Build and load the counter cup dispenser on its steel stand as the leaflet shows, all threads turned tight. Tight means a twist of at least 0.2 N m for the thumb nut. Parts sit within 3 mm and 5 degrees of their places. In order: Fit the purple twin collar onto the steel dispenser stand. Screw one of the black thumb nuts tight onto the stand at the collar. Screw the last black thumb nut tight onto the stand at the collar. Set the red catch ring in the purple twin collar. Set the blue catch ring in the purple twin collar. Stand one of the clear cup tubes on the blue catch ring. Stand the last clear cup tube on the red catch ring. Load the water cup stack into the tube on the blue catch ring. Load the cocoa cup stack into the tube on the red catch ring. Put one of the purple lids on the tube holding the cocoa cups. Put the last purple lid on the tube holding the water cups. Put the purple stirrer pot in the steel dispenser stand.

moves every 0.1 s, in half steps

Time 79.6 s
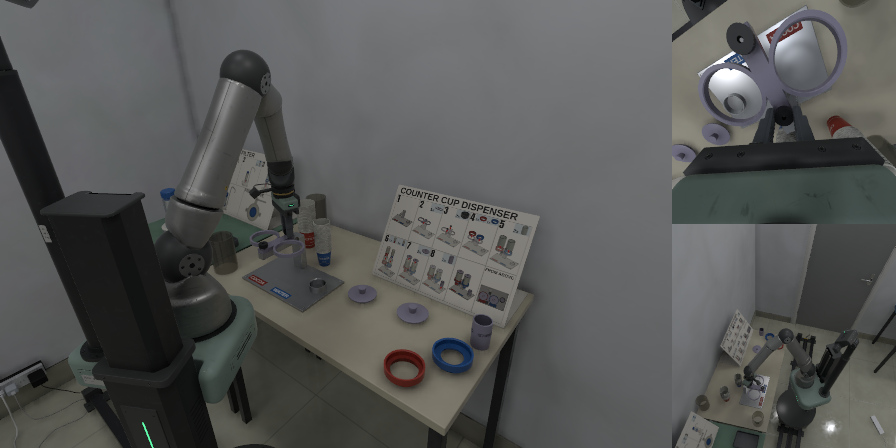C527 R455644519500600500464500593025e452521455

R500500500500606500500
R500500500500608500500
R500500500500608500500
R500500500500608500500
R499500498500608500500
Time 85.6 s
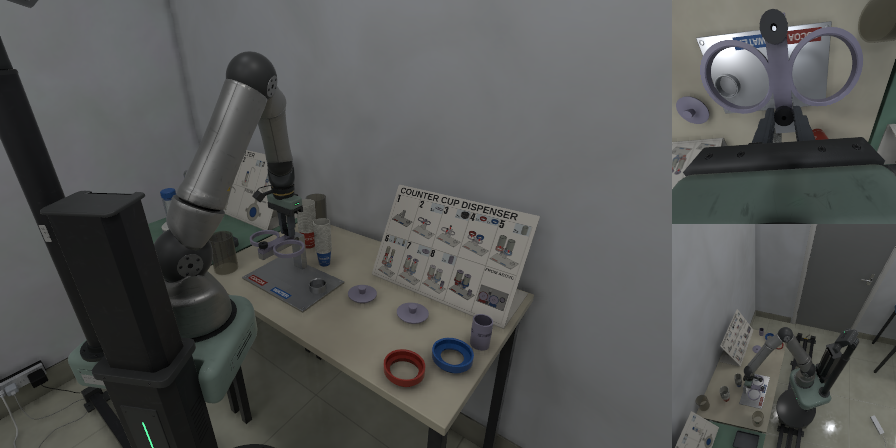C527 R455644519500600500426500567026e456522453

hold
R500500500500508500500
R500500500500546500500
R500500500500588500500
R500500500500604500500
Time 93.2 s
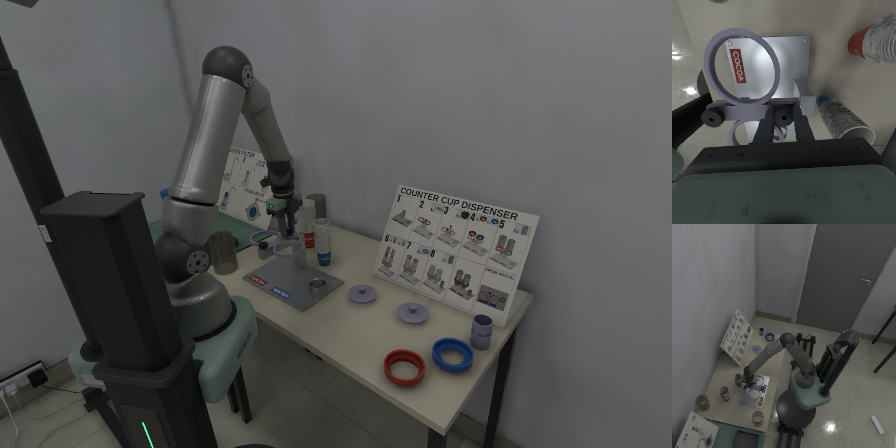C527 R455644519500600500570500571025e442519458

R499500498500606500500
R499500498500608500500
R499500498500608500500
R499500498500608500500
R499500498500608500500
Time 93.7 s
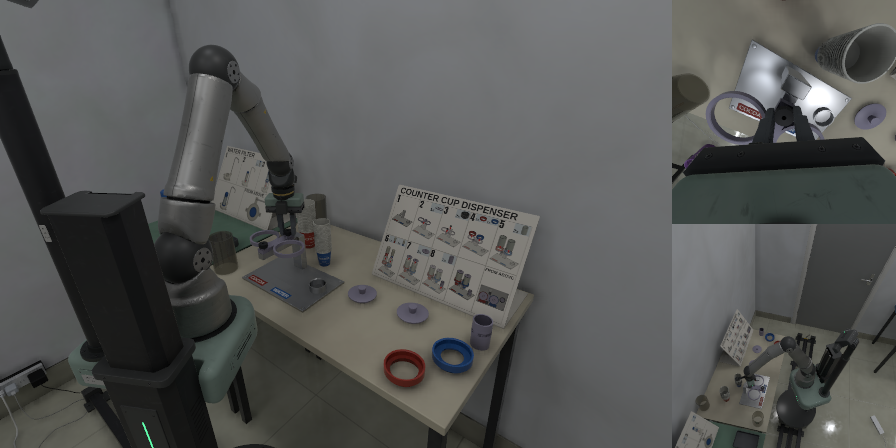C527 R455644519500600500597500475025e435519461

R499500498500606500500
R499500498500606500500
R499500498500608500500
R497500499500608500500
R497500499500608500500
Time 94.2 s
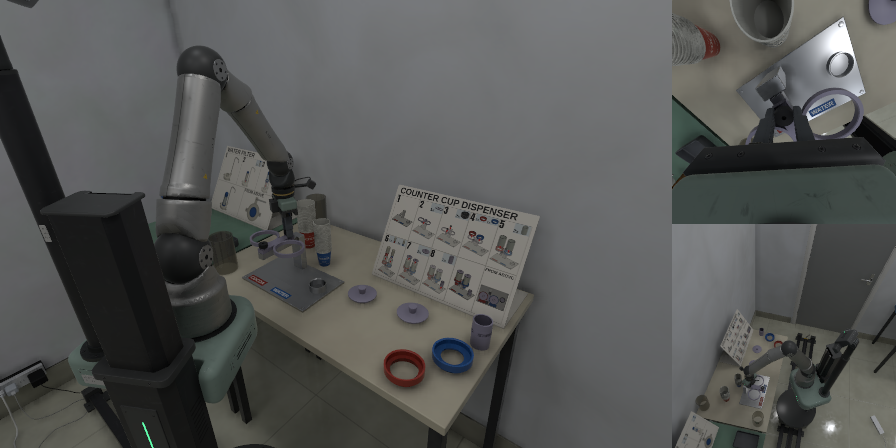C527 R455644519500600500527500404025e428519464

R497500499500608500500
R497500499500606500500
R497500499500606500500
R497500499500608500500
R498500501500600500500
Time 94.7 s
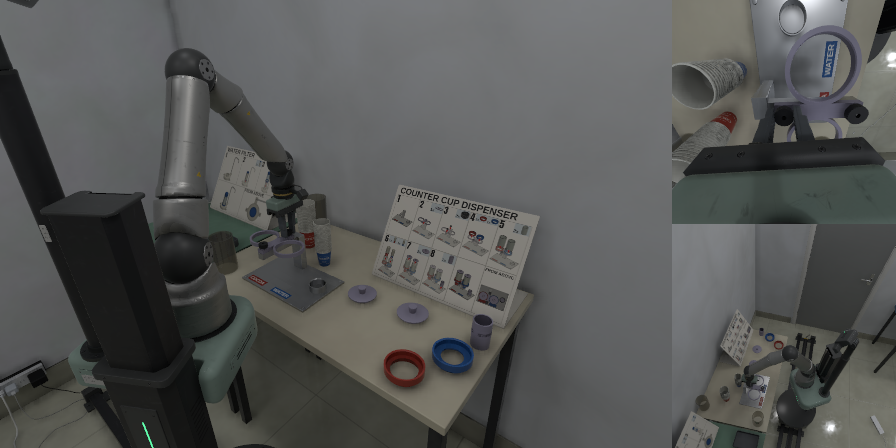C527 R455644519500600500430500428025e420520467

R498500501500560500500
R498500501500520500500
hold
hold
R498500501500498500513
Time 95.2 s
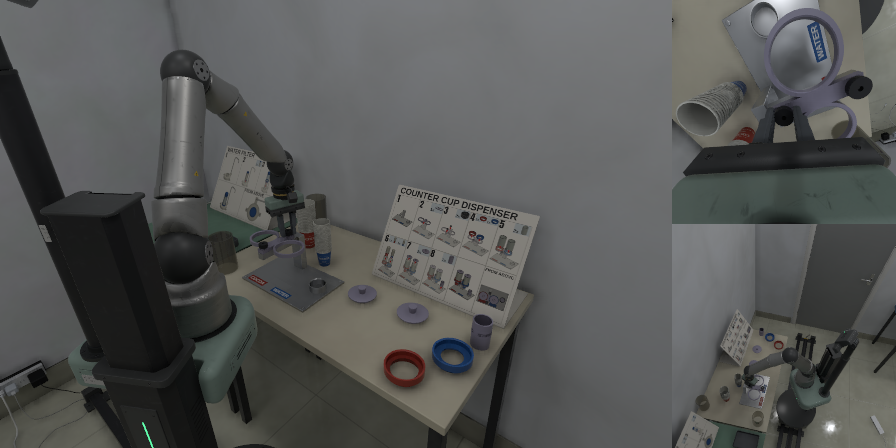C527 R455644519500600500413500450025e418520468

hold
hold
hold
R500500500500492500500
R500502500500454500500
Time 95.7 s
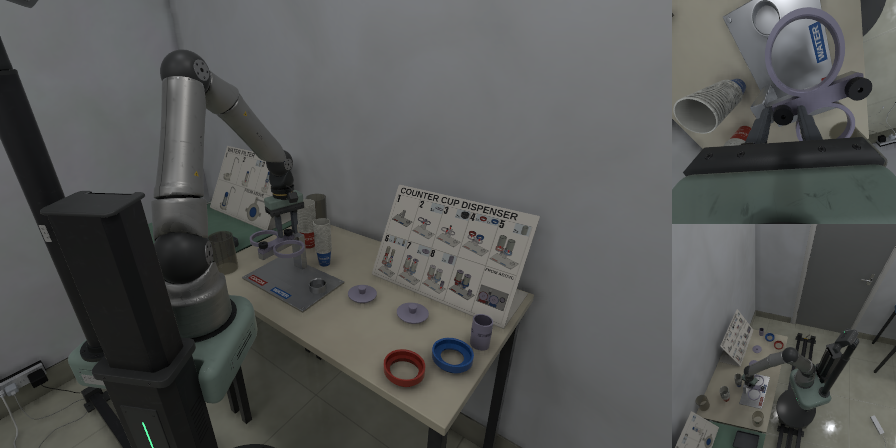C527 R454644519500600500415500448038e418520468

R502502499500412500500
R502500499500396500500
R500498500500394500500
R500498500500392500500
R500500500500392500500
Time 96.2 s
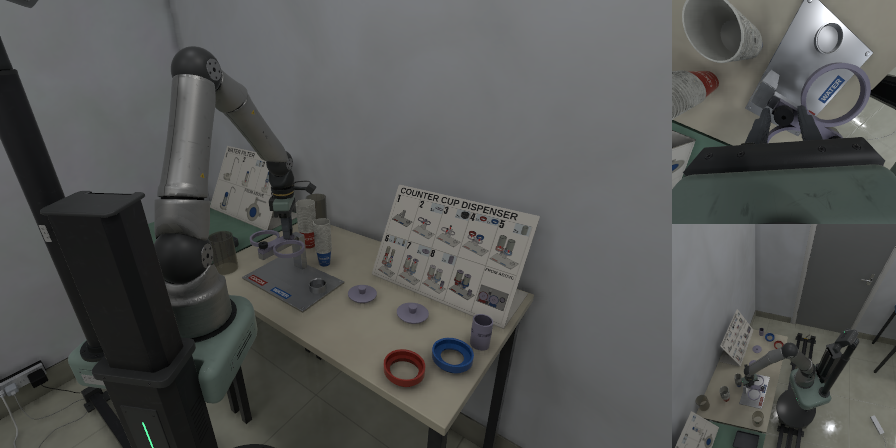C527 R455644519500600500504500400038e425519465

R500500500498392501500
R500500500498392501500
R500500500500394500500
R500500500500394500500
R500500500500392500500
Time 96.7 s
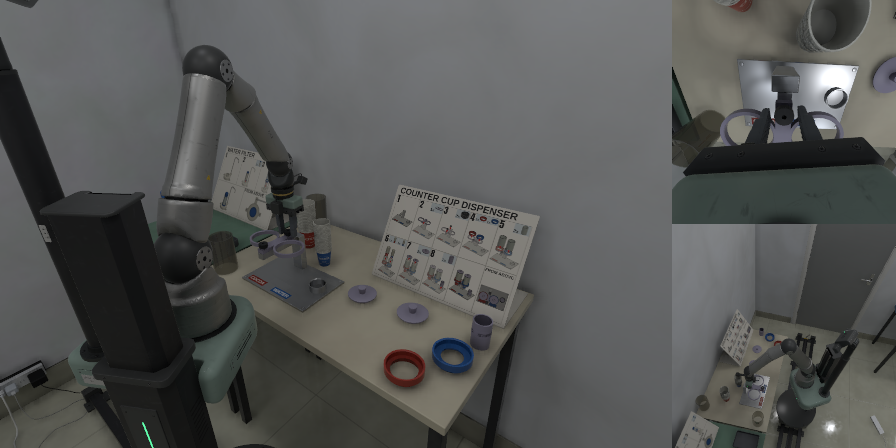C527 R455644519500600500589499454038e432519462

R500500500500392500500
R500500500500394500500
R500500500500394500500
R500500500500392500500e534504487
R500500500500392500500
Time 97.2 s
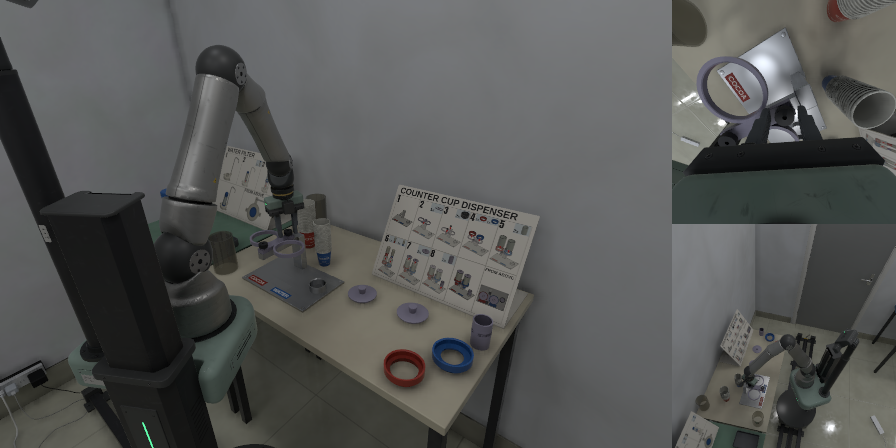C527 R455644519501600500584499554038e440519459

R500500500500392500500
R500502500500392500500
R500502500500394500500
R500500500500394500500
R499500498500392500500
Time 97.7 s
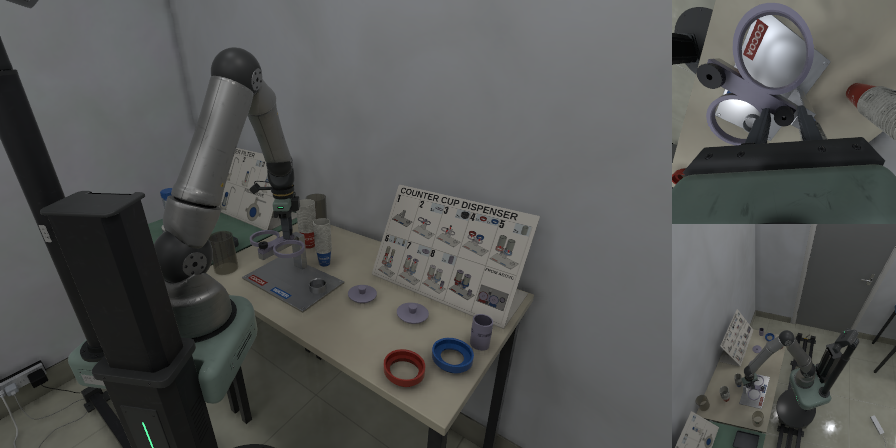C527 R454644519500600501496500600038e448520456

R500500500500392500500
R500500500500392500500
R500500500500400500500
R500500500500440500500
R500500500500482500500
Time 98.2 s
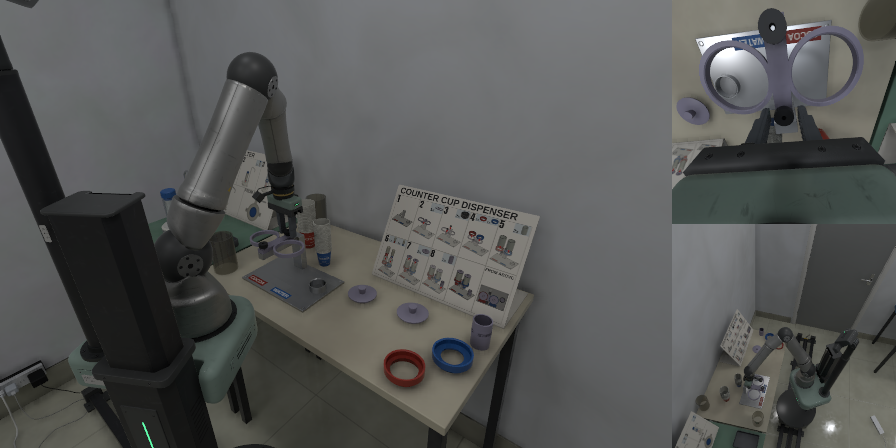C527 R455644519500600500426500567038e456523453

hold
R500500500
R500500500500500500462
hold
hold
hold
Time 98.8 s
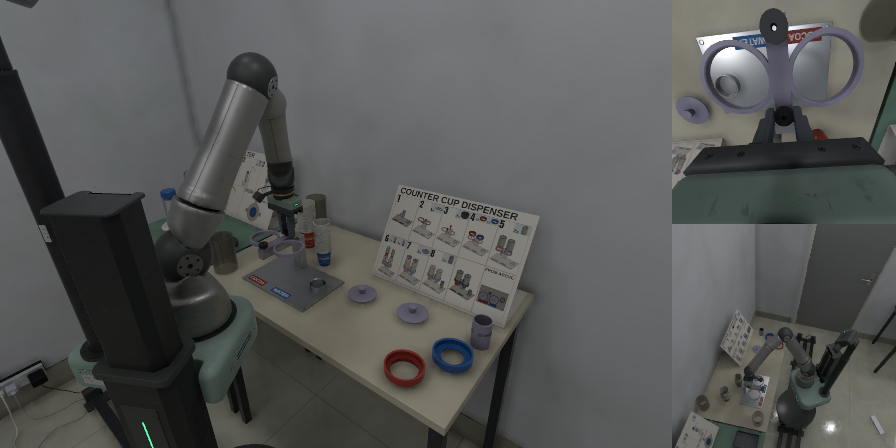C527 R455644519500600500426500567025e456523453

R500500500500508500500
R500500500500546500500
R500500500500588500500
R500500500500606500500
R500500500500608500500
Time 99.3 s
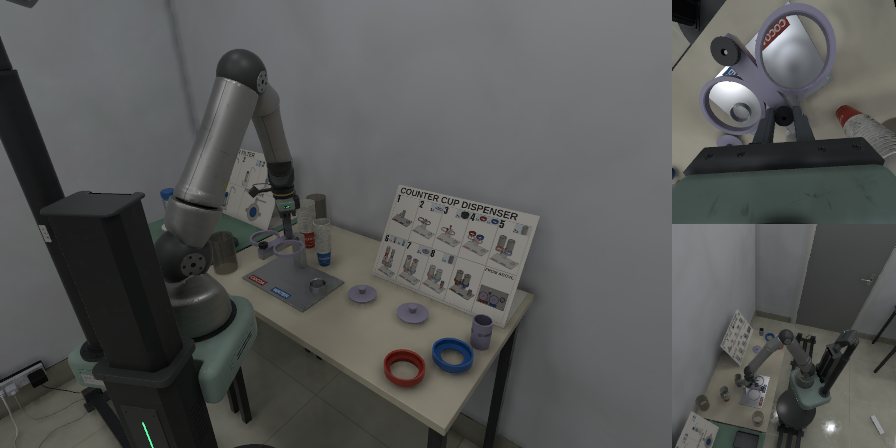C527 R454644519500600500484500599025e451521455

R500500500500606500500
R500500500500606500500
R500500500500608500500
R500500500500608500500
R499500498500608500500
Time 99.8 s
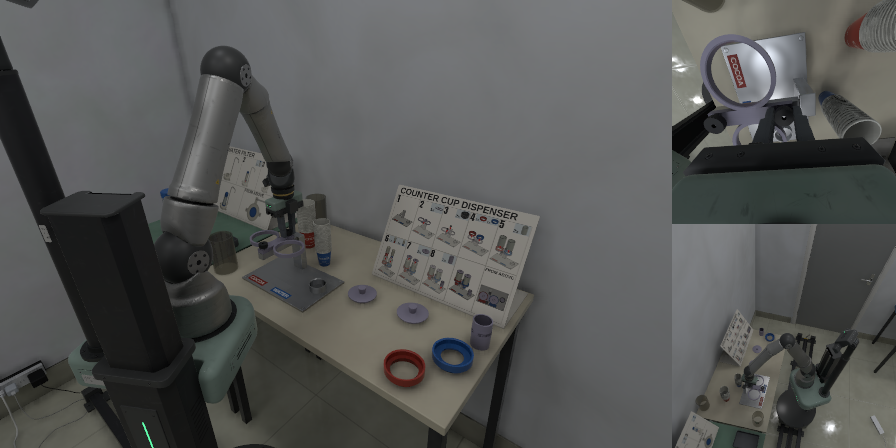C527 R455644519500600500577500564025e442519458

R499500498500608500500
R499500498500608500500
R499500498500608500500
R499500498500606500500
R499500498500606500500
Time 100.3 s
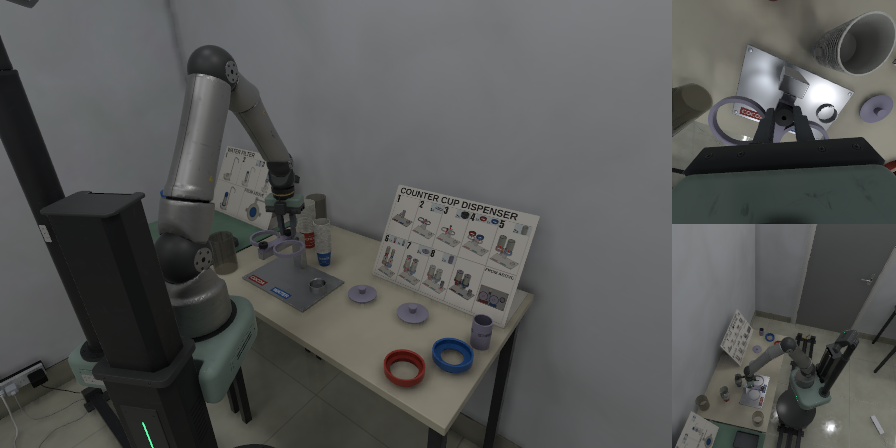C527 R455644519500600500594500466025e435519461

R499500498500608500500
R499500498500608500500
R499500498500608500500
R497500499500608500500
R497500499500606500500
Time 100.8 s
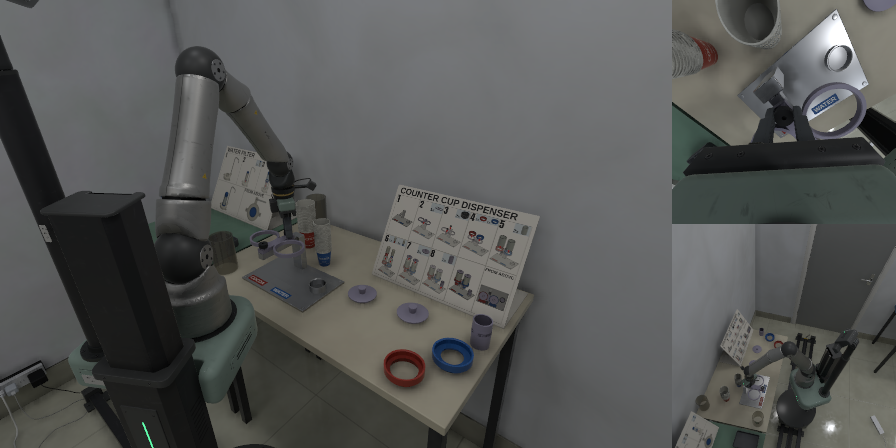C527 R455645519500600500517500401025e427519464

R497500499500606500500
R497500499500608500500
R497500499500608500500
R497500499500606500500
R498500501500602500500e480504509
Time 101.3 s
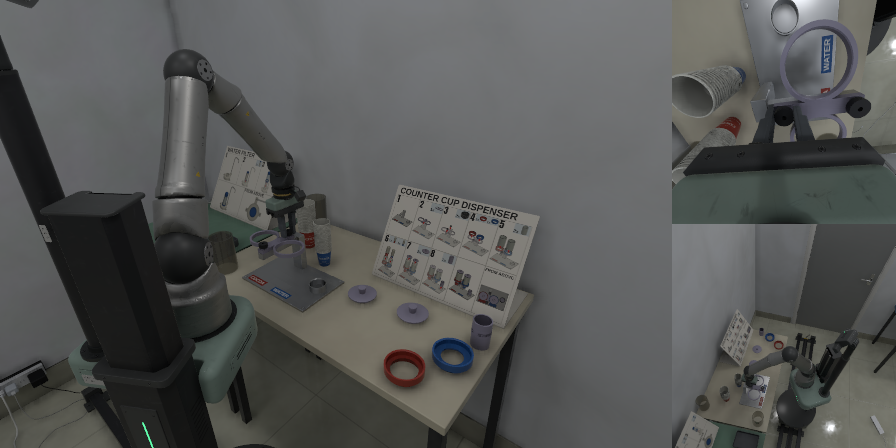C527 R455645519500600500424500435025e420520467

R498500501500578500500
R498500501500550500500
R498500501500540500500
R498500501500538500500
R498500501500538500500
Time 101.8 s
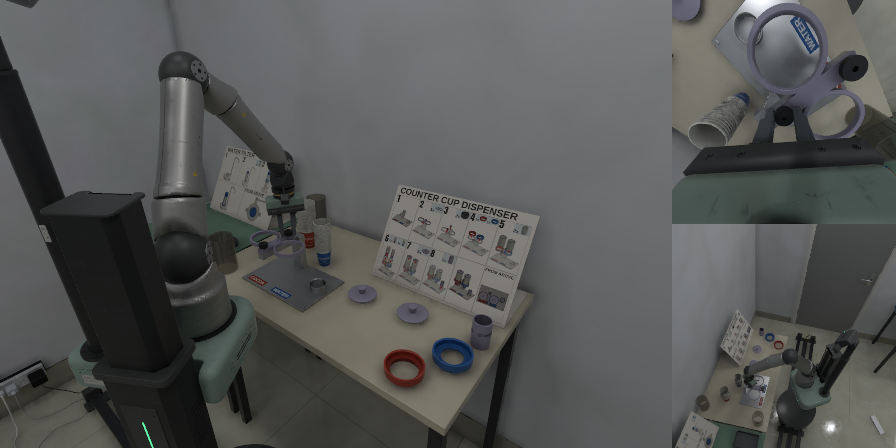C527 R455645519500600500402500478025e416521469

R498500501500538500500
R498500501500538500500
R498500501500536500500
R498500501500524500500
hold
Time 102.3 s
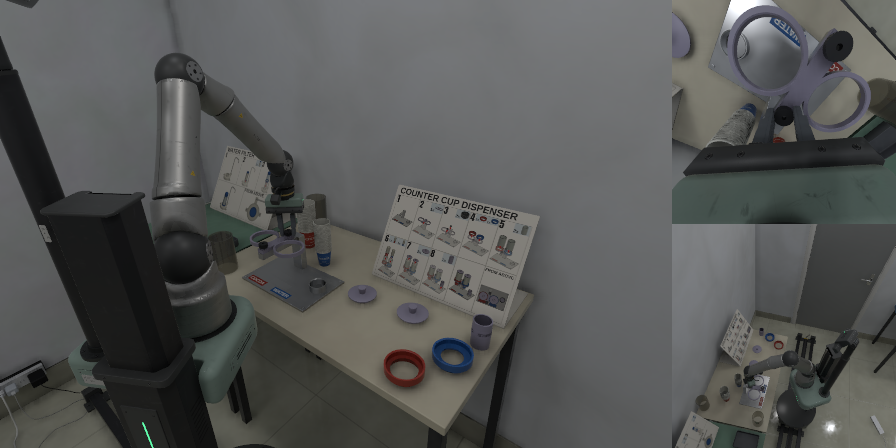C527 R455645519500600500400500504025e414522470

hold
R500500500500502500512
hold
hold
hold
R500496500
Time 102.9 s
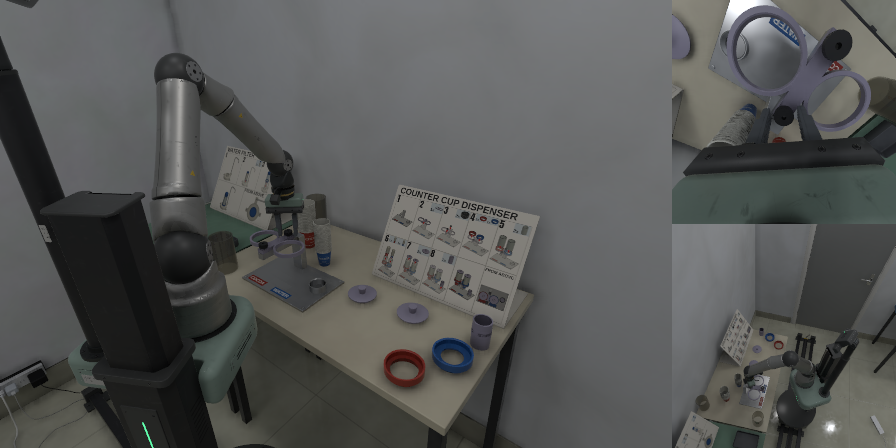C527 R455645519500600500400500506037e414522470

R499480498
R504460494500496500500
R524456465500482500500
R546466434500468500540
R559486411500456500540
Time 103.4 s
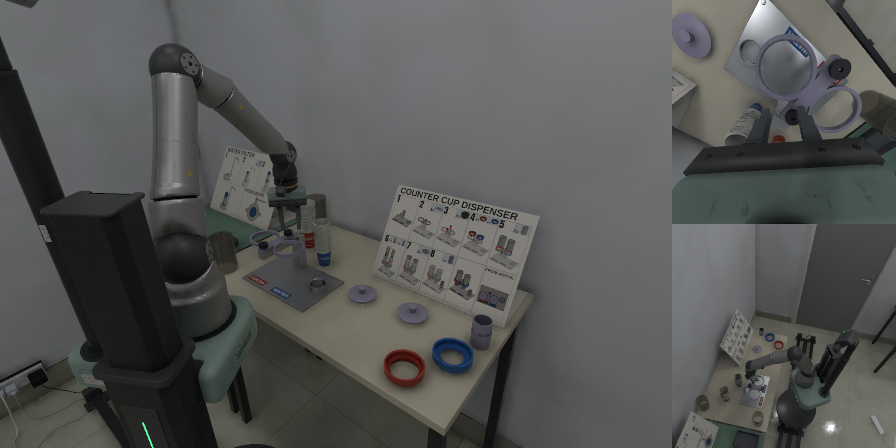C527 R460636511500600500400500492046e416516460

R566508401500448500540
R569522398500440500531
R569528398500434500500
R567530399498428501500
R568532401497426499500
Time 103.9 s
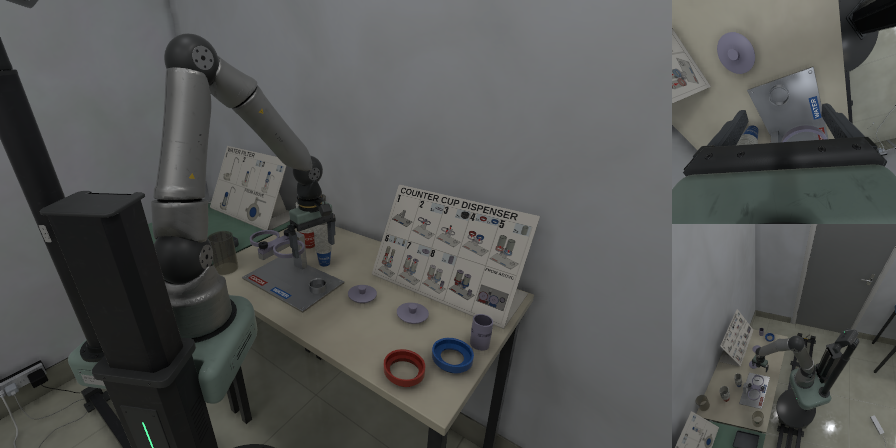C527 R479641483499600500422500437107e430513451

R567534403499426498500
R565534404500424500500
R564534407500424500500
R564534407500424500500
R565534404500424500500
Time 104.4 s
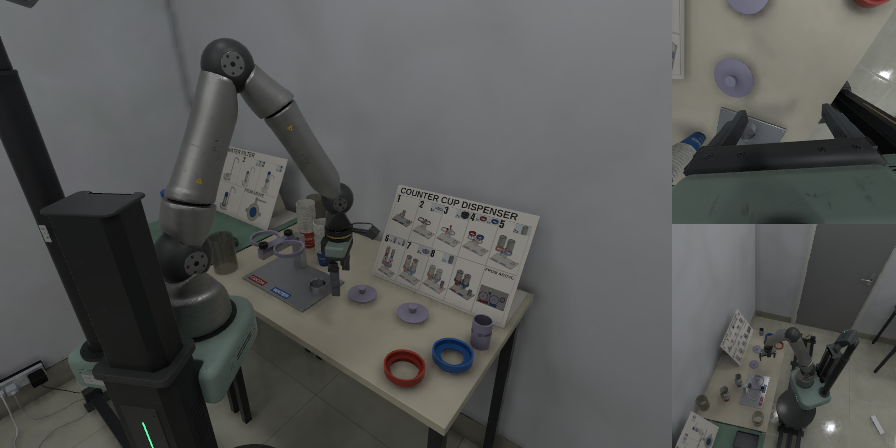C527 R497651456500600500484500401107e449517446

R566536401499426498500
R566536401499428498500
R568536401500430500500
R568538401500434500500
R566536401499442498500
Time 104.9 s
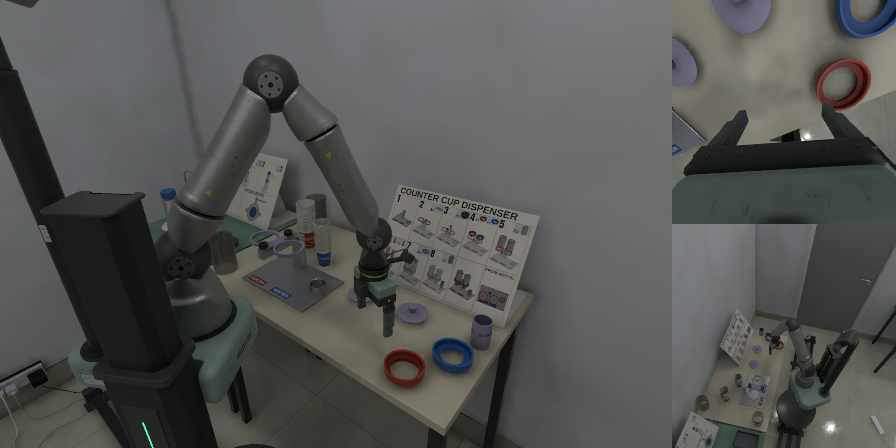C527 R516661429499600500550501413107e471525430

R560530408499452498500
R553526420500462500500
R538518442500476500500
R525510463499486498500
R513504484
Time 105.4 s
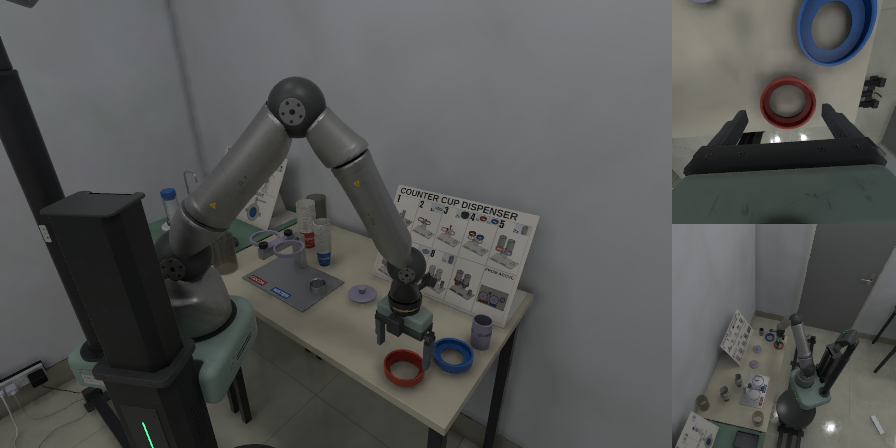C527 R528668410500600500575500434107e481532416

hold
hold
R500500500
R500502500
R500512500
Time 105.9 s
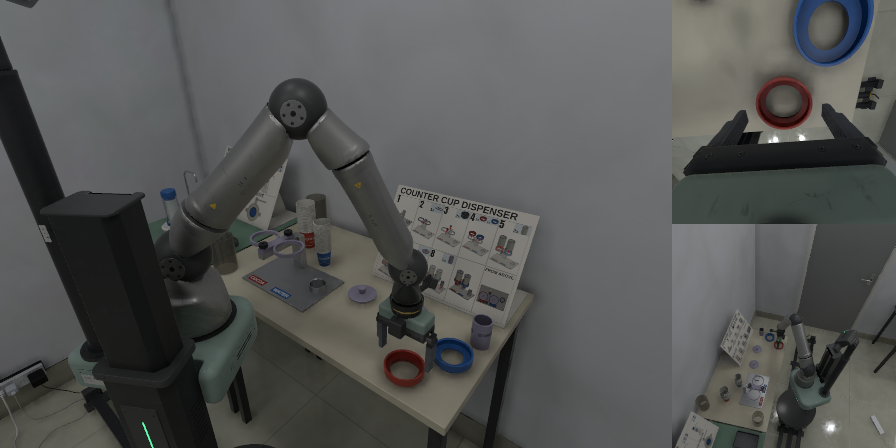C527 R529668409500600500575500434107e481533415

R500522500
R500530500
R499534498
R502530499
R500520500
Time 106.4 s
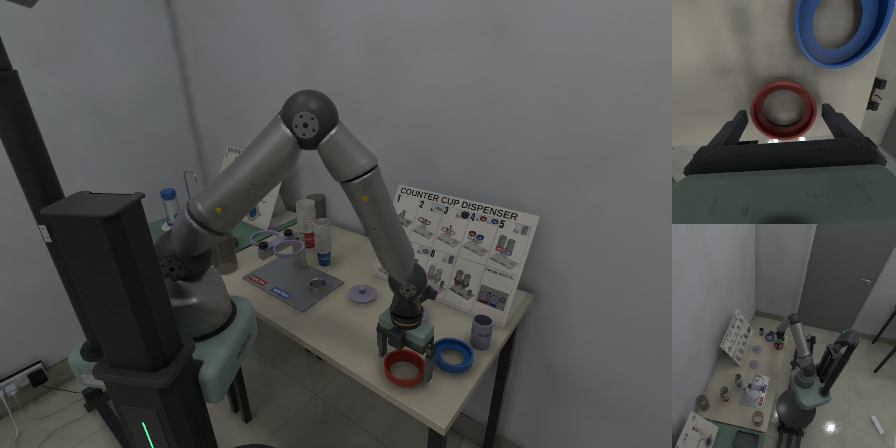C527 R529676409500600500575500434107e486538415

R498510501
R497504499500500500460
R500500500500500500460
R500500500500500500460
R500500500500500500490
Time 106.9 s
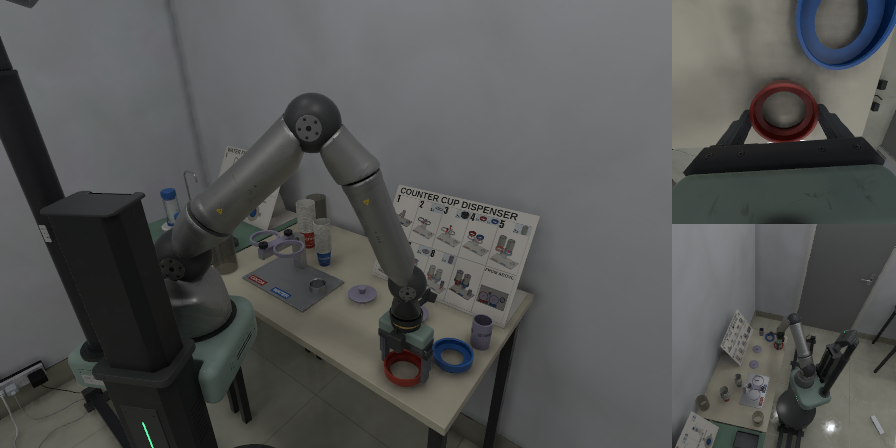C527 R529677409500600500575500434091e487538415

R500496500500500500490
R497478503500500500490
R490458511
R471440534
R453432557
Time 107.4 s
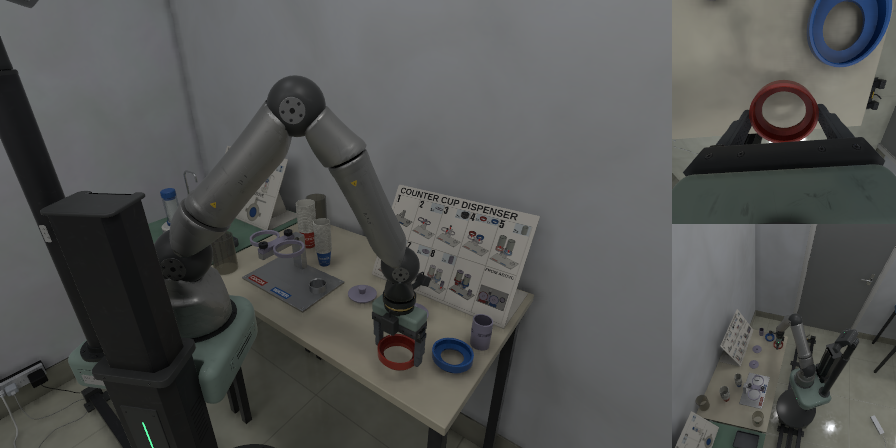C527 R524667414501600500575500434091e480532417

R438434573
R429440583
R425446589
R422450591
R422452591
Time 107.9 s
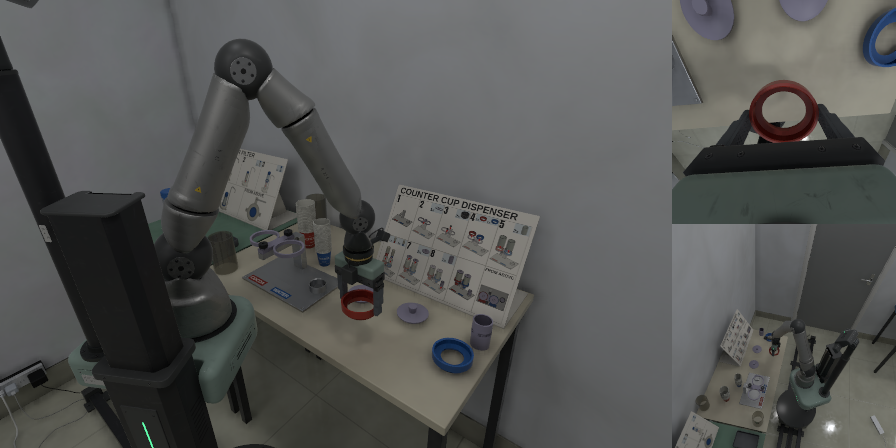C527 R504651438501600500575499434091e458517429

R422454593
R422458593
R421462593
R420462596
R421464595
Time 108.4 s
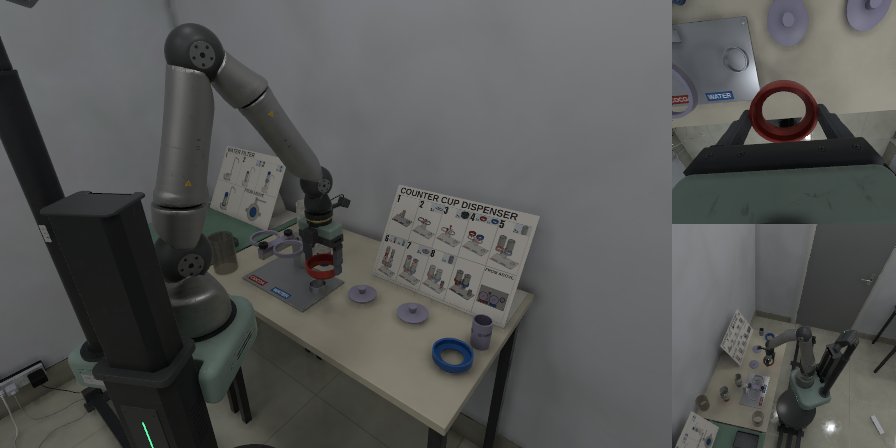C527 R482639464501600500575499434091e437510433

R421468595
R420470596
R418472597
R419474599
R419480599
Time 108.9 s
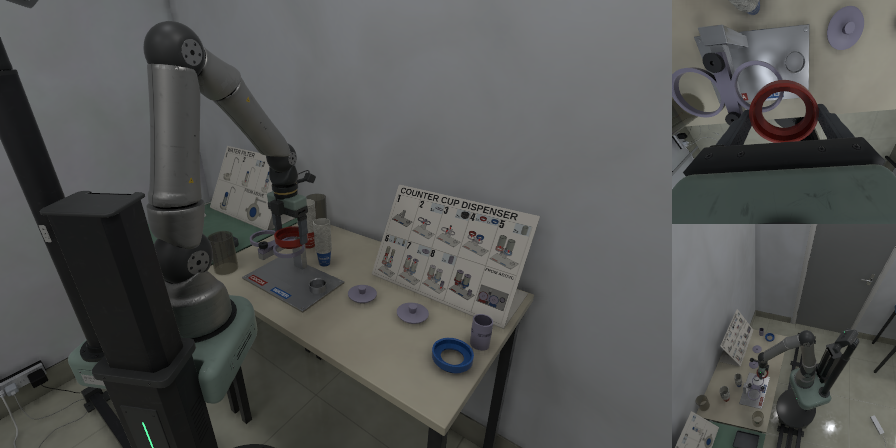C527 R459631491501600500575499434091e427509435

R419484599
R417492599
R420504596
R434524579e514520562
R453540557
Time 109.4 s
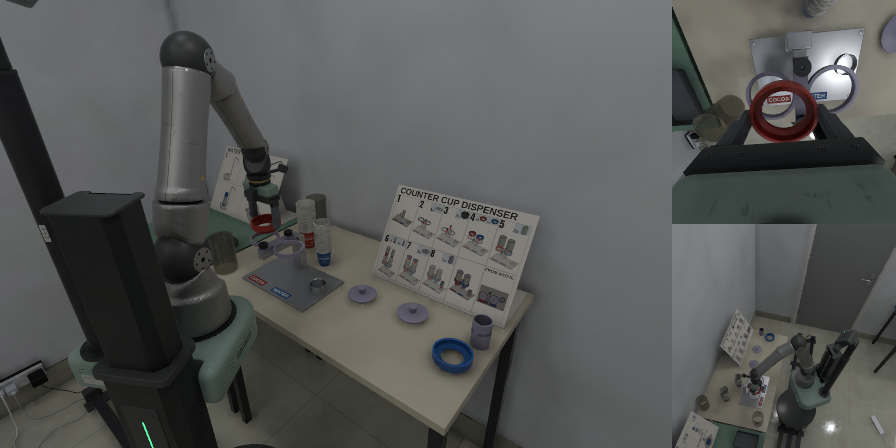C527 R438633515501600499575499434091e428512449

R475540533
R490530513
R499516503
hold
hold
hold
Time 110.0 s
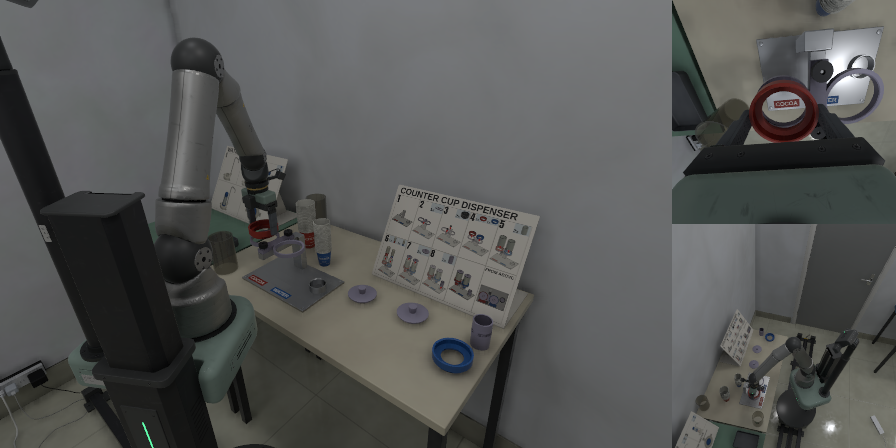C527 R436639518500600500575500434091e429515456

R500502500
R500506500
R500510500
R500510500
R500510500
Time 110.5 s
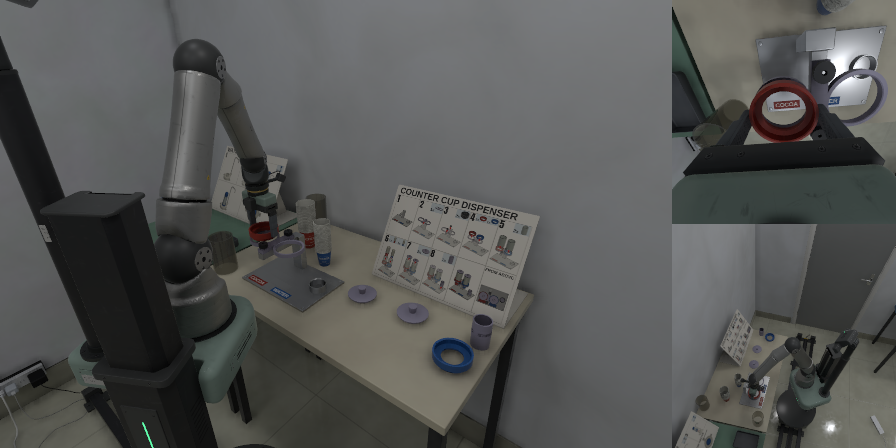C527 R436641518500600500575500434091e430516457

R500510500
R501510502
R500510500
R500510500
R500510500
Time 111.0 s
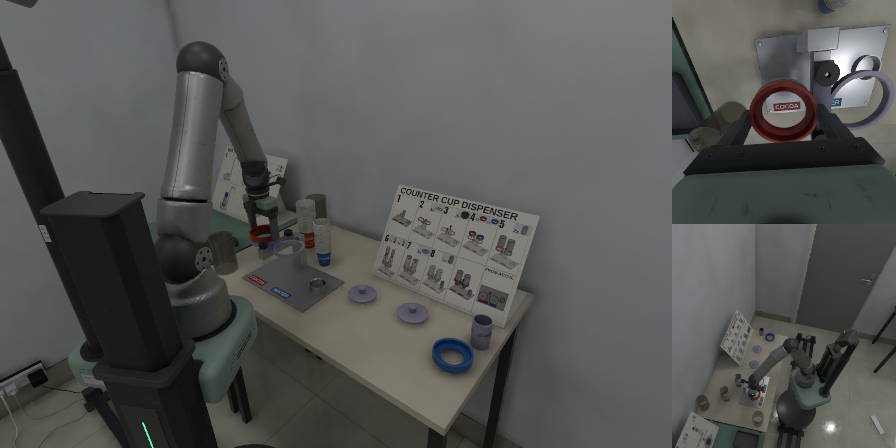C527 R436644519500600500575500434091e430517459

R500506500
R500502500
hold
hold
R500502500500500500510
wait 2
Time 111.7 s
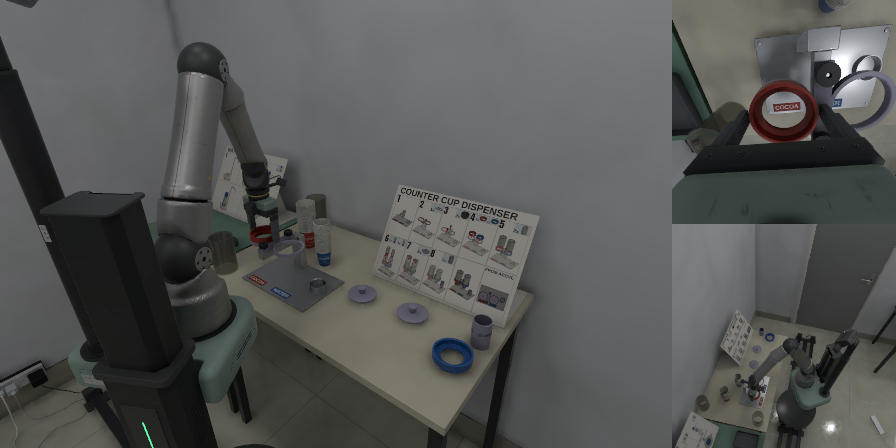C527 R436644519500600500575500434101e431517460

hold
R500488500
R500468500
R514452487
R540444467
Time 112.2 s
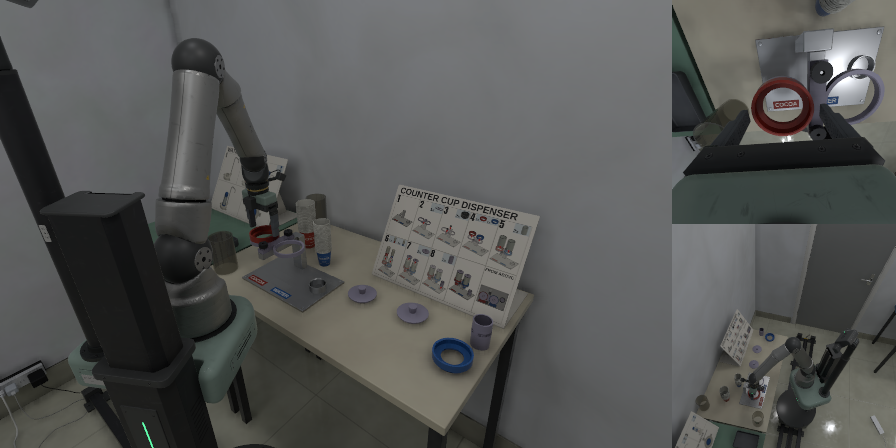C527 R437638518500600500575500434101e429515455

R566454445
R584478428
R594498424500500500506
R596508421
R596514421
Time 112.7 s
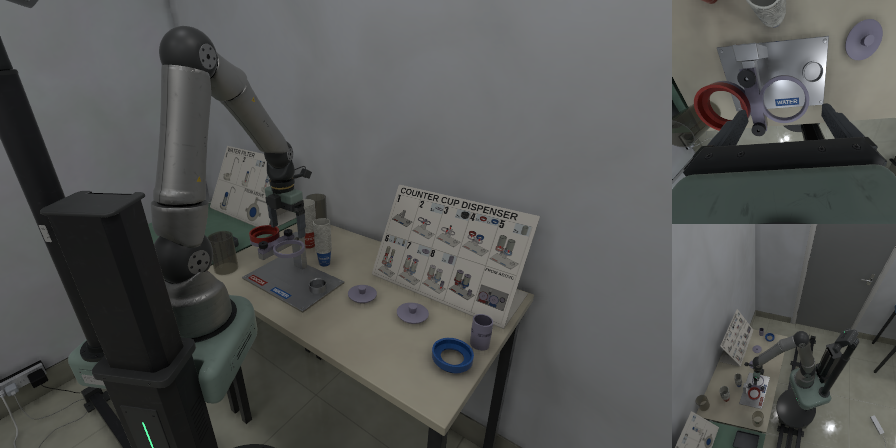C527 R460633499500600501575500434107e431510441

R595518422
R595522422
R595524422
R595526422
R593526423
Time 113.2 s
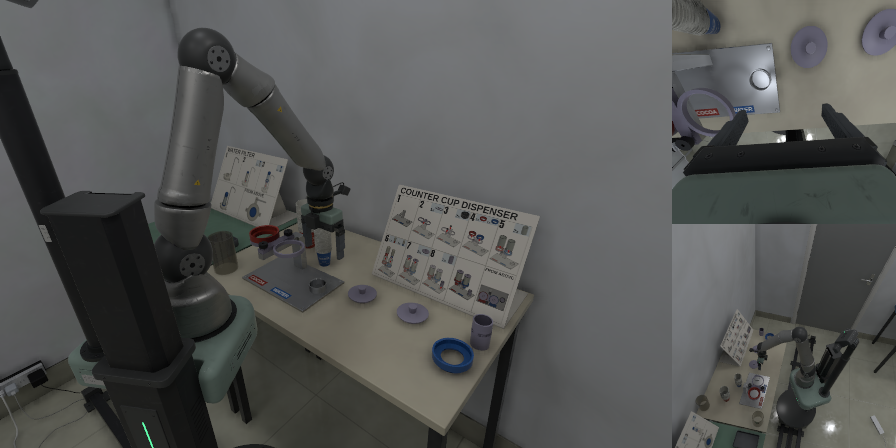C527 R487639476500600500575500434107e441512438

R593528423
R593530423
R594530424
R594532424e571530478
R593534423
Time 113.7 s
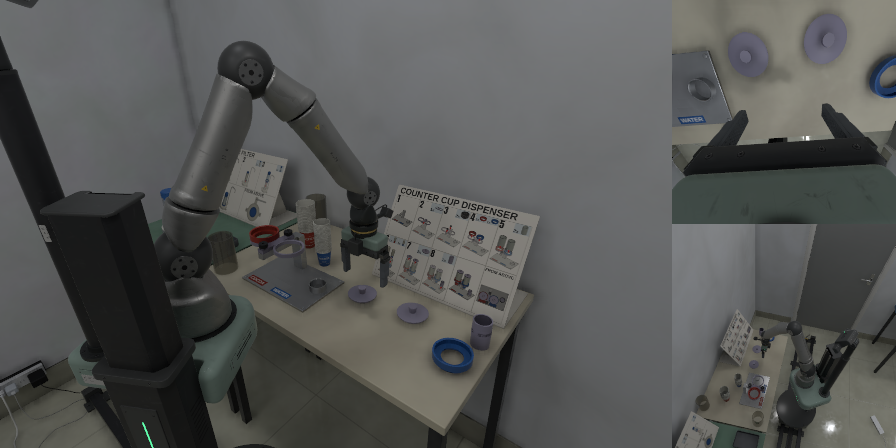C527 R513647455500600500575500434107e460519435

R593534423
R592534425
R592536425
R592538425
R590538426
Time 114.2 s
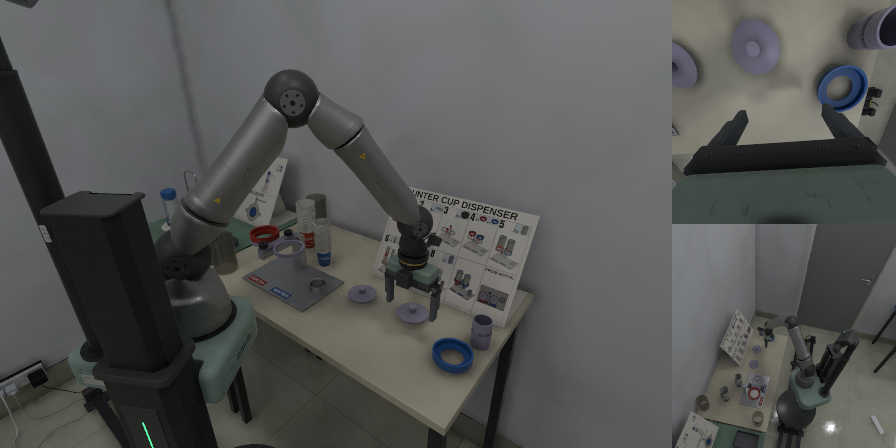C527 R539658433500600500575500434107e479531426

R584538428
R577538436
R560534452
R538526468
R521514484
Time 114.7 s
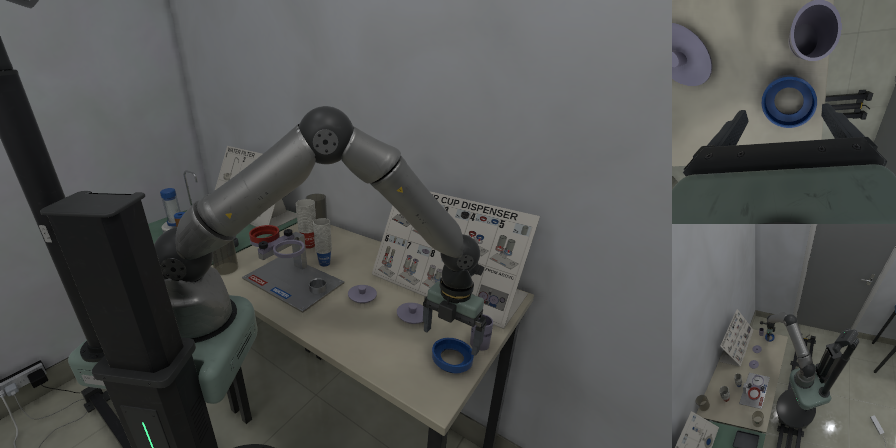C527 R557667418500600500575500434107e493545418

hold
R502500499
hold
hold
R498510501
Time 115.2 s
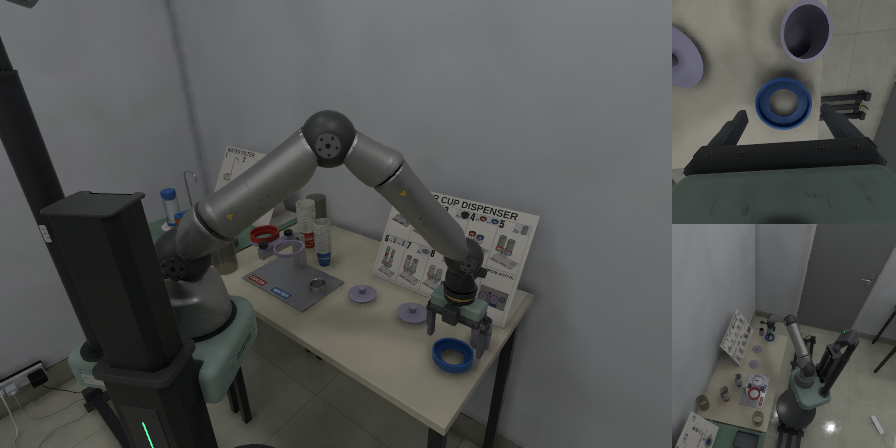C527 R559668417500600500575500434107e493546418

R497524499
R499532498
R500534500
R500530500
R500522500
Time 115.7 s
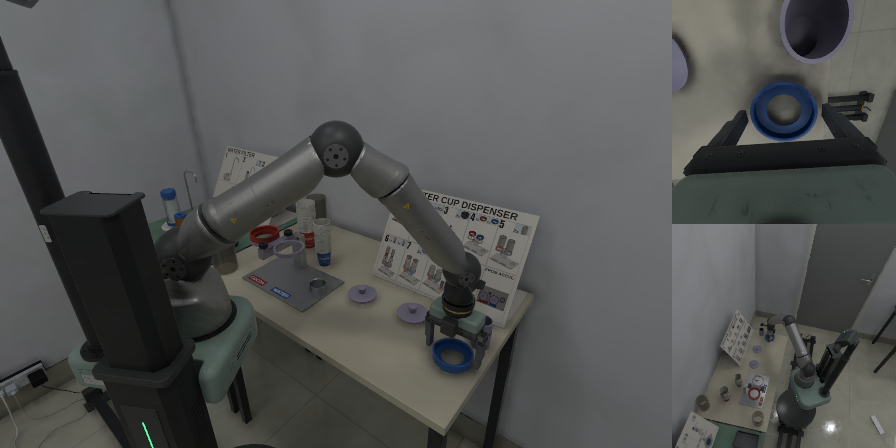C527 R558676417500600500575500434107e496551418

R500510500
R500502500500500500460
R500500500500500500460
R500500500500500500460
R500500500500500500490
R500496500500500500490
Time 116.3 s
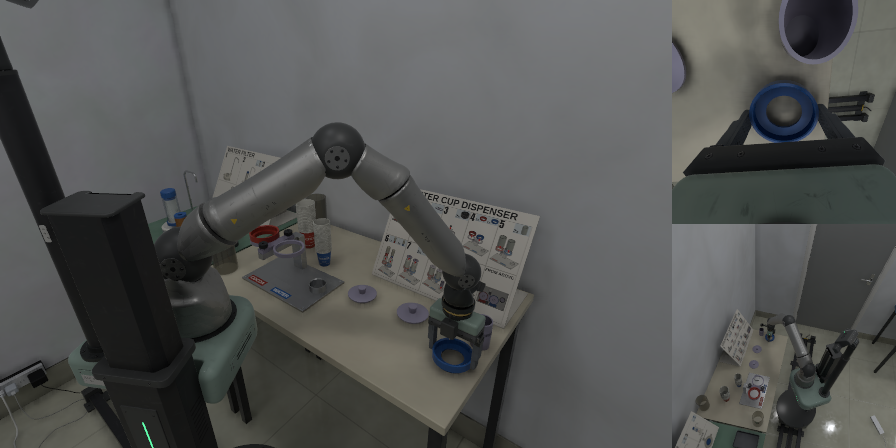C527 R558677417500600500575500434092e497552418

R500480500500500500490
R500460500
R500432500
R500410500
R498392501
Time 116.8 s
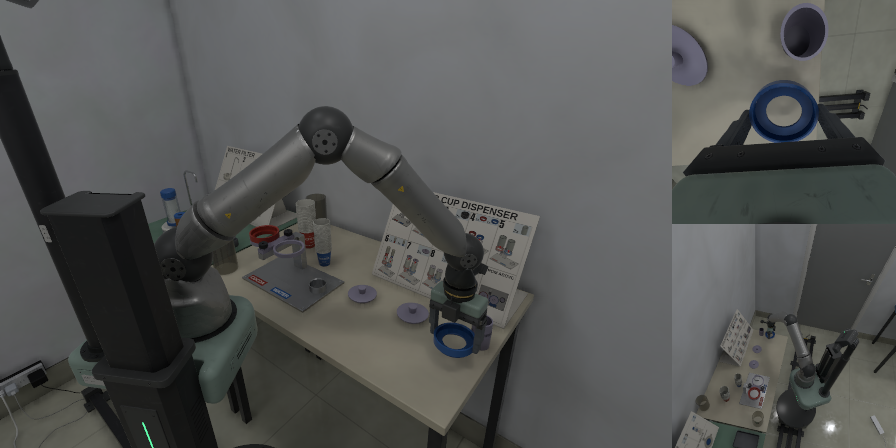C527 R558662417501600500575500434092e491543418

R498386501
R500396500
R502412499
R502436499
R500460500
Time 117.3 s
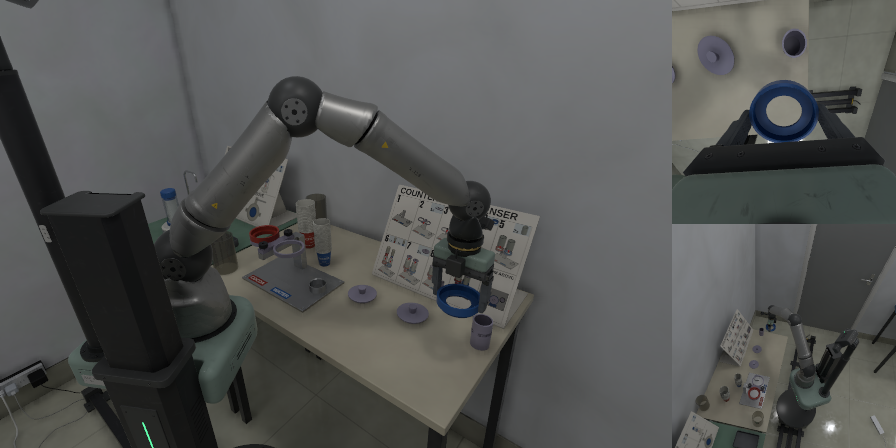C527 R558636417500600500575500434092e480532418

R500482500
hold
hold
B501501500
B505508500
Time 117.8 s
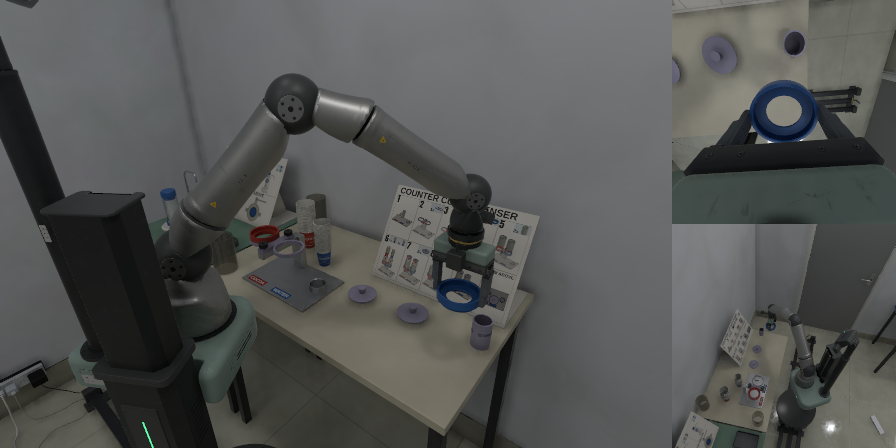C527 R558634417500600500575500434092e479531418

B511520500
B519532500
B525541500
B526545499
B525544499
